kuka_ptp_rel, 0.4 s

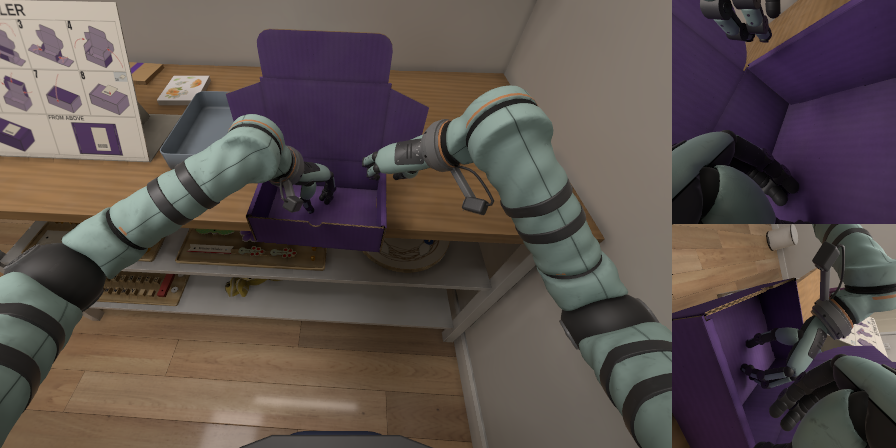R joints 54 31 -16 112 85 -100 -12, 556 -86 943, 55 -1 -84, 8 100 5, 21, tips 13 22 104, 18 57 105, 3 56 105. L joints 66 36 -43 95 79 -84 38, 569 36 856, 0 0 -100, -70 72 0, 24, tips 12 -20 105, 18 -57 106, 4 -57 105. Torso joints 177. Base. Head 0 40. Camera 184 0 1285, 61 0 -79, 0 -100 0

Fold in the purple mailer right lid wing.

R: PTP_REL {A1 -1.88, A2 0.74, A3 4.10, A4 -0.66, A5 2.55, A6 3.03, A7 0.44}
R: GRIP(12.7)
R: SET_thumb({thumb_x -0.3, thumb_y 3.3, thumb_z -0.1})
R: SET_index({index_x 0.0, index_y -4.1, index_z 0.0})
R: SET_middle({middle_x 1.0, middle_y -5.1, middle_z 0.0})
L: PTP_REL {A1 0.02, A2 -0.03, A3 -0.01, A4 -0.07, A5 0.00, A6 0.01, A7 -0.03}
L: GRIP(21.5)
L: SET_thumb({thumb_x -0.1, thumb_y -1.2, thumb_z -0.7})
L: SET_index({index_x -1.1, index_y 0.2, index_z -0.7})
